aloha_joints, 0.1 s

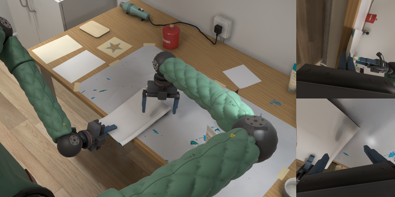R joints 84 11 -101 84 94 -83 25, 748 136 65, -18 -5 -98, 72 -68 -10, 110. L joints 76 52 -132 133 -27 -86 29, 587 232 6, 94 0 -34, 34 0 94, 2. Torso joints 666. Camera 36 -527 1070, 50 51 -70, 71 -70 0
[1.325, 0.914, -2.300, 2.314, -0.478, -1.505, 0.509, 0.02, 1.461, 0.196, -1.758, 1.461, 1.639, -1.453, 0.436, 1.00, 0.666]

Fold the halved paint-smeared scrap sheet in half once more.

[1.325, 0.914, -2.300, 2.314, -0.476, -1.503, 0.509, 0.00, 1.453, 0.176, -1.751, 1.380, 1.708, -1.524, 0.508, 1.00, 0.666]
